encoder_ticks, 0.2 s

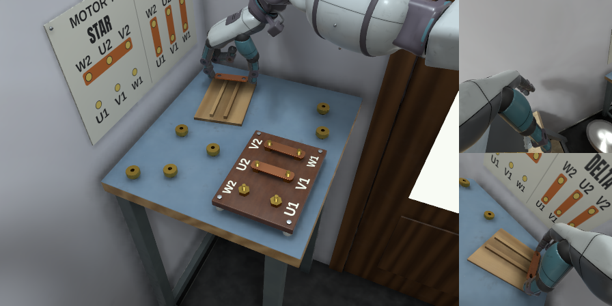R joints 58 29 -2 38 39 -55 -40, 871 -588 41, 3 -9 -100, 98 19 1, 53, tips 21 6 153, 22 105 154, 9 54 86. L joints 61 19 -27 91 23 -95 26, 825 151 329, 0 0 -100, -100 0 0, 119, tips 21 13 152, 30 -130 154, 6 -130 154. Torso joints 554. Base. Camera 518 105 570, 33 -62 -71, -90 -43 -4
2703,2375,2029,2479,2496,1421,1588,53,21,6,153,22,105,154,9,54,86,2741,2265,1744,3089,2310,964,2342,119,21,13,152,30,-130,154,6,-130,154,554,0,0,2048

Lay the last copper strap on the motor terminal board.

2663,2385,2029,2589,2480,1365,1653,39,21,10,154,22,101,154,9,54,87,2741,2265,1744,3090,2310,963,2342,119,21,13,152,30,-130,154,6,-130,154,554,0,0,2048
